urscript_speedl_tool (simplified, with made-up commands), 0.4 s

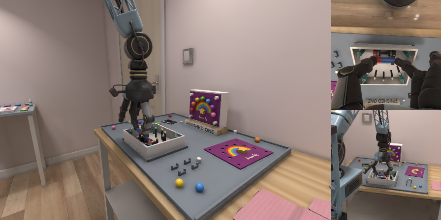R -94 187 549, -1 100 2, -58 -3 81, 47, tips 0 -36 176, 30 117 164, 0 34 178, -30 116 164. Camera 280, 0 22 98, 100 1 0

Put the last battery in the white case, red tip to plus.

speedl(in_tool([-0.001, -0.002, 0.005, 0.00, 0.00, -0.01]), a=5)
rq_move(202)
set_thumb([0.000, 0.000, 0.000])
set_index([0.000, 0.000, 0.000])
set_middle([0.000, 0.000, 0.000])
set_ring([0.000, 0.000, 0.000])
